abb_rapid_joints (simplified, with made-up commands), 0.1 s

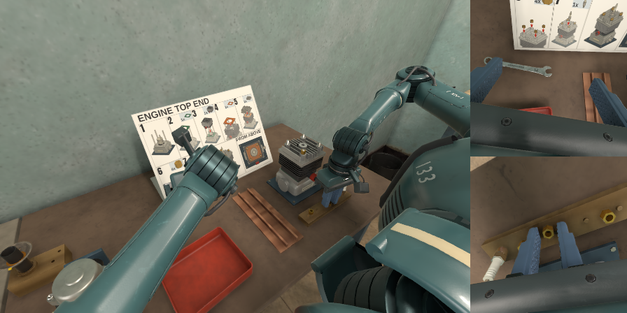R joints 98 31 -108 130 -93 75 -71, 300 -83 34, 0 0 -100, 18 98 0, 23. L joints 113 82 -103 139 -115 64 54, 432 267 183, 69 -13 -71, -18 -98 1, 110. Torso joints 362. Base. Camera 70 389 525, 69 -43 -58, -54 -84 -2
T_ROB_R: MoveAbsJ [98.1,30.9,-107.8,130.1,-93.4,75.2,-71.3], v10, fine, tool0;
T_ROB_R: g_MoveTo 22.5;
T_ROB_L: MoveAbsJ [112.9,82.2,-103.1,139.1,-115.4,64.1,53.9], v10, fine, tool0;
T_ROB_L: g_MoveTo 110.0;
Set_torso [362.2];
Set_base [0.0,0.0,0.0];

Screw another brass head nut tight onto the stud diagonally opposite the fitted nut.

T_ROB_R: g_MoveTo 8.5;
Set_base [0.1,0.0,0.0];
